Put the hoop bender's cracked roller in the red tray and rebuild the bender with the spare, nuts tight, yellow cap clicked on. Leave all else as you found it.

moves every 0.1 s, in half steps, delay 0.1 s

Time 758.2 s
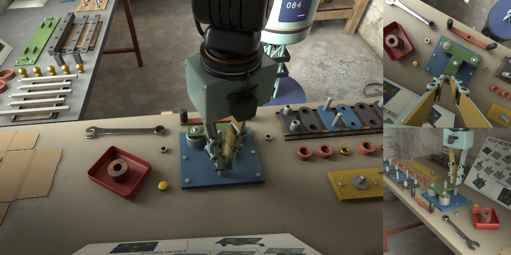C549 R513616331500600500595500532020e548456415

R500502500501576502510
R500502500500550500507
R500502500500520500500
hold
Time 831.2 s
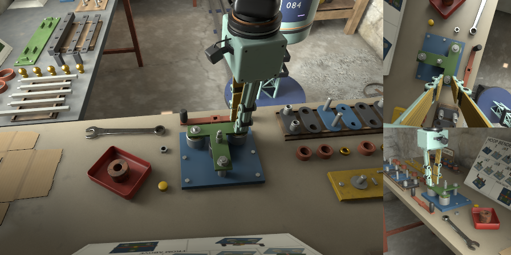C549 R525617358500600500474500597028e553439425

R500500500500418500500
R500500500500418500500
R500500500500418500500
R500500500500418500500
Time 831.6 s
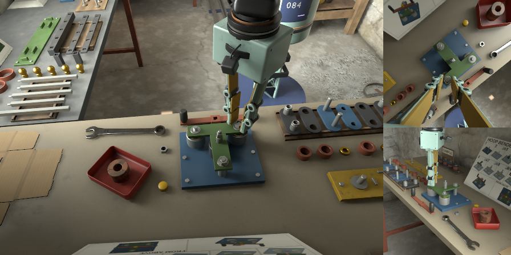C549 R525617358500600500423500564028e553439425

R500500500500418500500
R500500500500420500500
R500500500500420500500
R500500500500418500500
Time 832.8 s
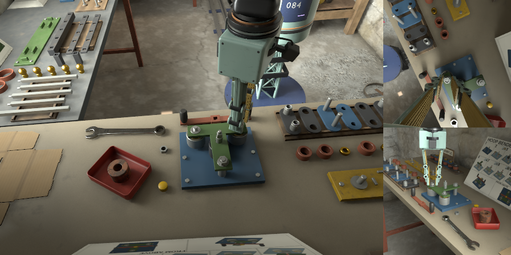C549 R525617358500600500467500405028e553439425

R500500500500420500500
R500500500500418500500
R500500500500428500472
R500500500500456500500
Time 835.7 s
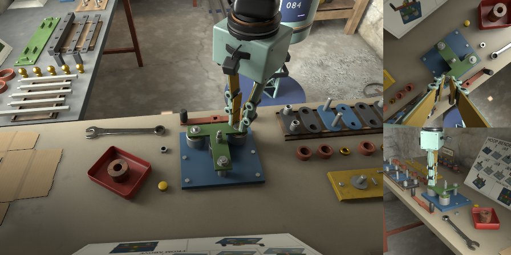C549 R525617358500600500438500578018e553439425

R500500500500580500500
R500500500500582500500
R500500500500582500500
R500500500500582500500
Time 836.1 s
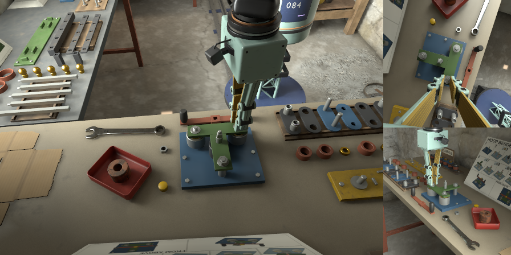C549 R525617358500600500487500599018e553439425

R500500500500582500500
R500500500500582500500
R500500500500582500500
R500500500500582500500
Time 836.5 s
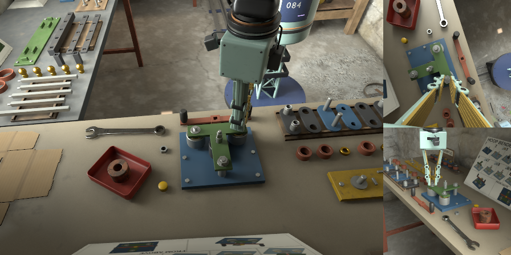C549 R525617358500600500547500588018e553439425

R500500500500582500500
R500500500500580500500
R500500500500580500500
R500500500500582500500
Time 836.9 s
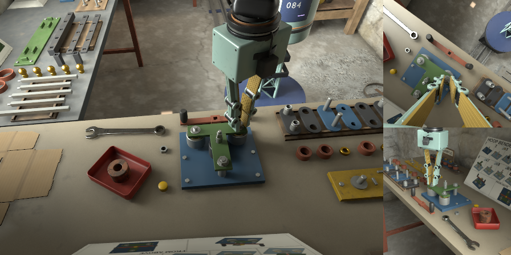C549 R525617358500600500592500539018e552440425

R500500500500582500500
R500500500500572500510
R500500500500544500500
R500500500500516500500
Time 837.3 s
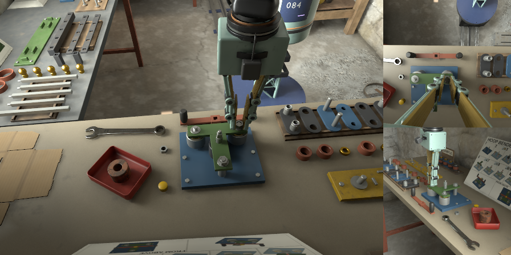C549 R525617358500600500599500488018e552439425

hold
hold
hold
hold
R500500500500466500500
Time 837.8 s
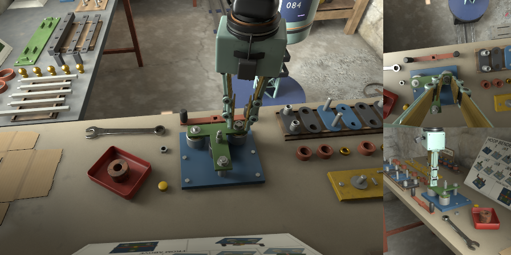C549 R525617358500600500598500481028e552439425

R500500500500432500500
R500500500500418500500
R500500500500418500500
R500500500500418500500
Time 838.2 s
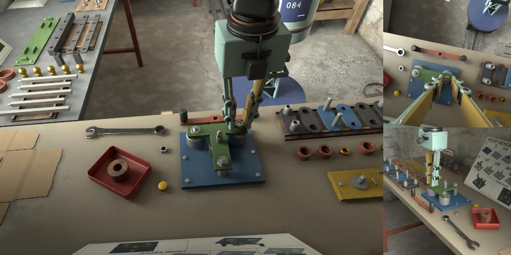C549 R525617358500600500598500520028e552440425

R500500500500418500500
R500500500500418500500
R500500500500418500500
R500500500500418500500
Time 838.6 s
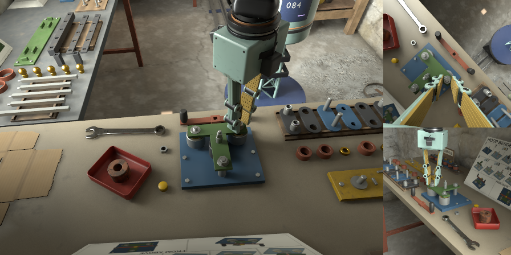C549 R525617358500600500562500579028e553440425

R500500500500418500500
R500500500500420500500
R500500500500418500500
R500500500500418500500
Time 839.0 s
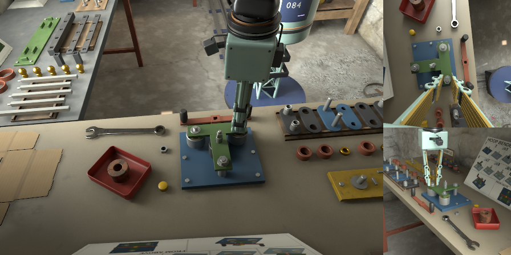C549 R525617358500600500505500600028e553440425

R500500500500418500500
R500500500500418500500
R500500500500420500500
R500500500500418500500
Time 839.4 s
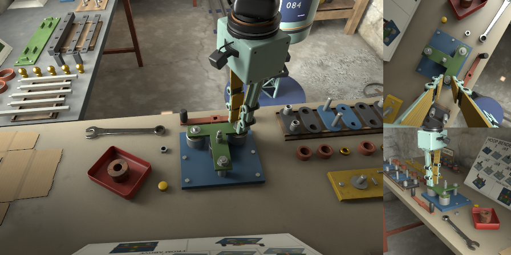C549 R525617358500600500453500588028e553439425

R500500500500418500500
R500500500500418500500
R500500500500420500500
R500500500500420500500
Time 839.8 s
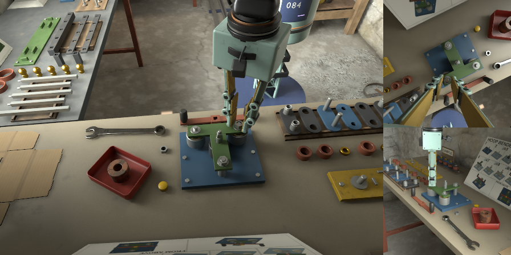C549 R525617358500600500410500544028e553439425

R500500500500418500500
R500500500500418500500
R500500500500418500500
R500500500500418500500
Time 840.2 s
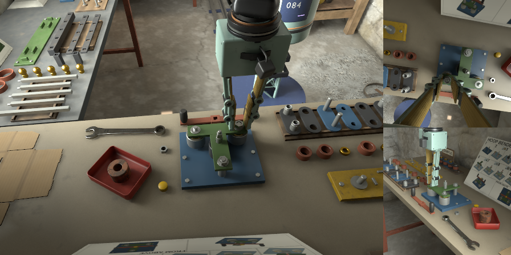C549 R525617358500600500403500477028e553439425

R500500500500418500500
R500500500500418500500
R500500500500418500500
R500500500500418500500
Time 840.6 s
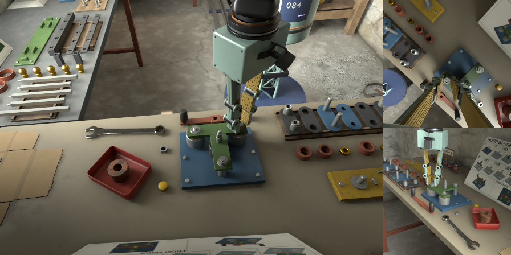C549 R525617358500600500428500430028e553439425

R500500500500418500500
R500500500500418500500
R500500500500418500500
R500500500500418500500
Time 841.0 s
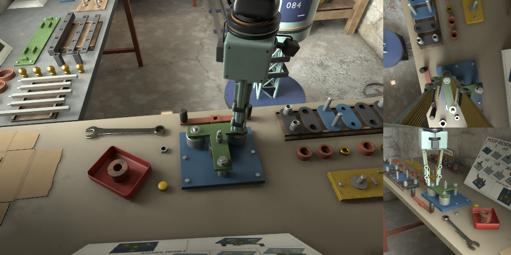C549 R525617358500600500490500401028e553440425

R500500500500428500472
R500500500500458500500
R500500500500484500500
hold
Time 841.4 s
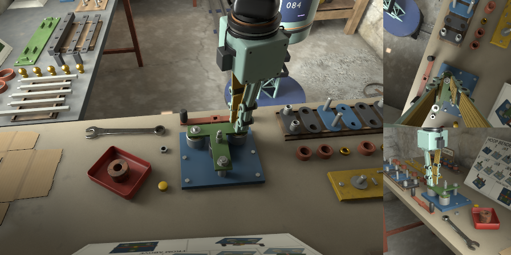C549 R525617358500600500531500405019e553440425

hold
hold
hold
R500500500500534500500
R500500500500568500500
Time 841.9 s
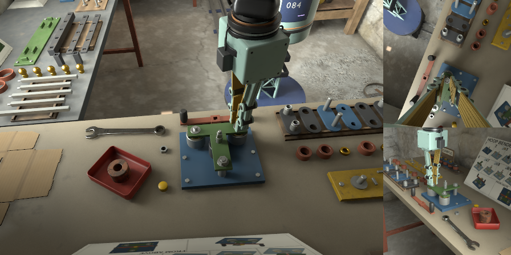C549 R525617358500600500532500405018e553440425

R500500500500582500500
R500500500500582500500
R500500500500582500500
R500500500500582500500
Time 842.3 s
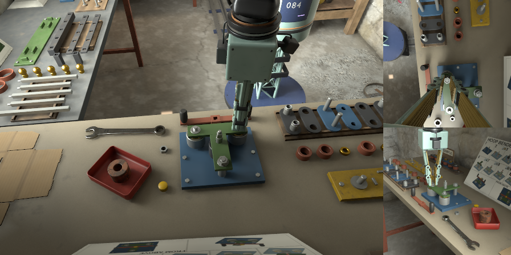C549 R525618358500600500477500403018e553440425

R500500500500582500500
R500500500500582500500
R500500500500582500500
R500500500500582500500
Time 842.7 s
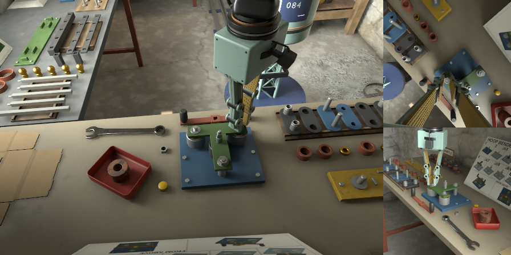C549 R525618358500600500420500440018e552440425

R500500500500582500500
R500500500500582500500
R500500500500582500500
R500500500500582500500
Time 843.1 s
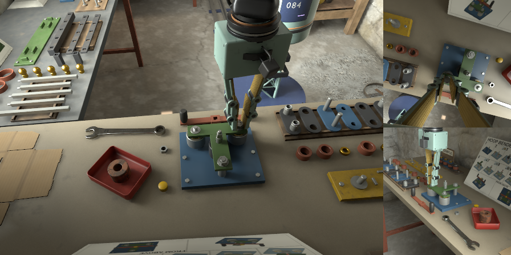C549 R525618358500600500401500490018e552440425

R500500500500582500500
R500500500500582500500
R500500500500582500500
R500500500500582500500
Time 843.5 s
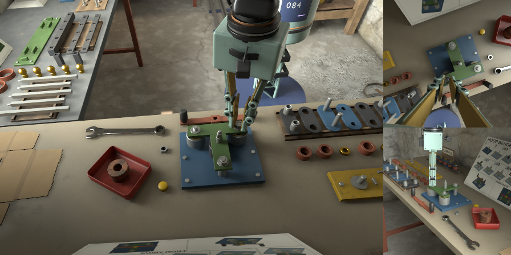C549 R525618358500600500413500549018e552440425

R500500500500582500500
R500500500500582500500
R500500500500580500500
R500500500500582500500
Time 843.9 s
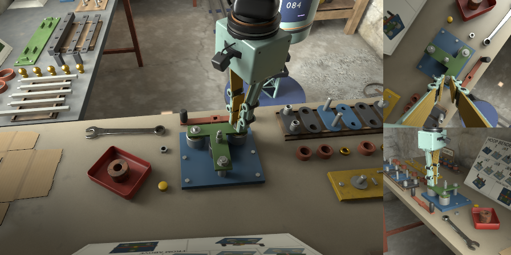C549 R525618358500600500457500590018e553440425

R500500500500582500500
R500500500500582500500
R500500500500582500500
R500500500500582500500
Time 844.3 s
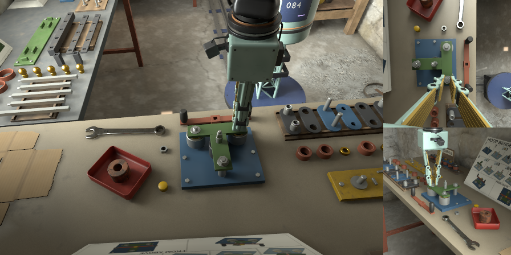C549 R525618358500600500525500597018e553440425

R500500500500582500500
R500500500500582500500
R500500500500582500500
R500500500500582500500
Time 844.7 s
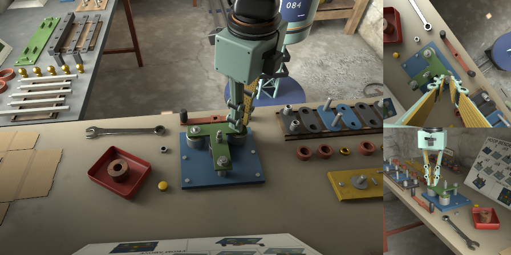C549 R525618358500600500571500570018e553440425

R500500500500582500500
R500500500500580500500
R500500500500580500500
R500500500500572500510
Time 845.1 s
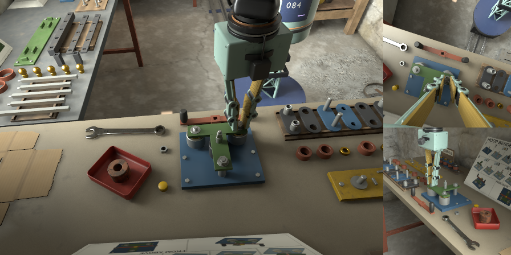C549 R525618358500600500599500516018e553440425

R500500500500544500500
R500500500500518500500
hold
hold
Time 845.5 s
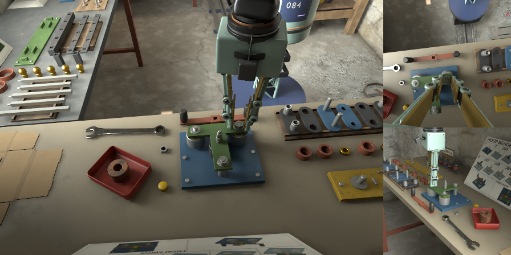C549 R525618358500600500598500480028e553440425

hold
hold
R500500500500466500500
R500500500500432500500
R500500500500418500500
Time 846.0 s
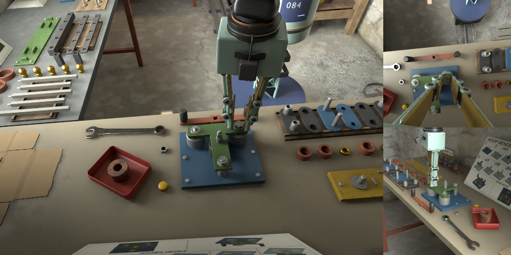C549 R525618358500600500599500490028e553440425

R500500500500418500500
R500500500500416500500
R500500500500416500500
R500498500500418500500
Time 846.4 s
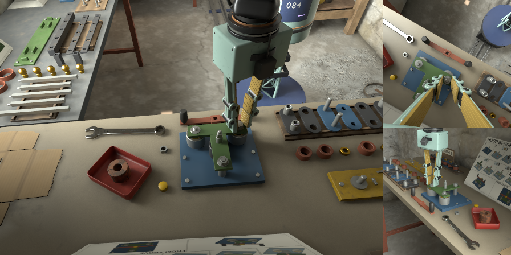C549 R525618358500600500587500550028e553440425

R500500500500420500500
R500500500502420499500
R500500500502418499500
R500500500500418500500
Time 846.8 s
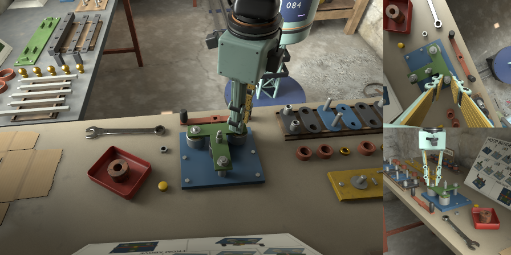C549 R525618358500600500542500591028e553440424

R500500500500418500500
R500500500500418500500
R500500500500418500500
R500500500500418500500
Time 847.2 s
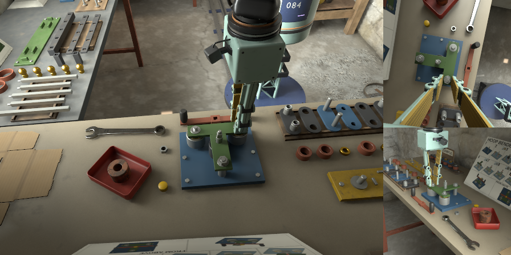C549 R525618358500600500482500598028e553440424

R500500500500418500500
R500500500500420500500
R500500500500418500500
R500500500500418500500
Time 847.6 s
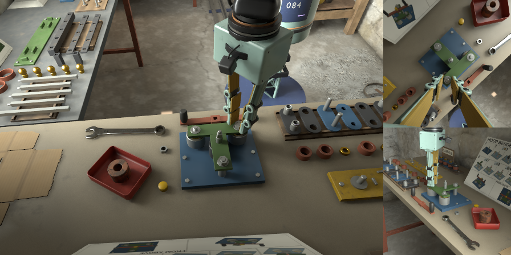C549 R525618358500600500428500570028e553440425

R500500500502418499500
R500500500502418499500
R500500500500420500500
R500500500499420498500
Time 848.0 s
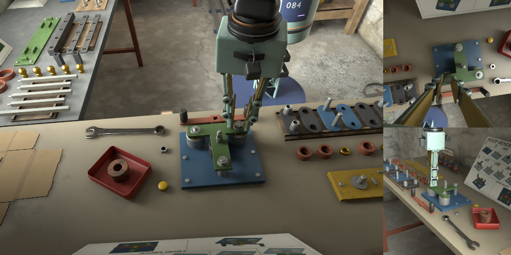C549 R525618358500600501401500515028e553440424

R500500500499418498500
R500502500500418500500
R500500500500418500500
R500498500500418500500
